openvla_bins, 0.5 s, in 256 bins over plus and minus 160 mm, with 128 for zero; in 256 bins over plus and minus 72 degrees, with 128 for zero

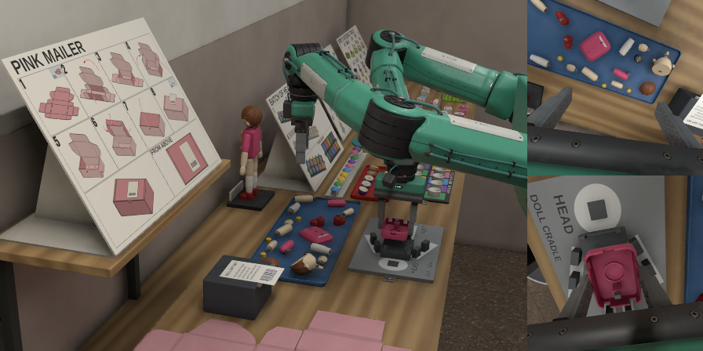R 311 117 1736, -3 93 35, -96 -13 27, 59. L 88 -58 1685, -1 94 34, -12 34 -93, 110. Base. Camera 773, 1 -94 -34

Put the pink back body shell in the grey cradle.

132 134 124 128 128 128 114 128 128 128 128 128 128 255 128 128 128
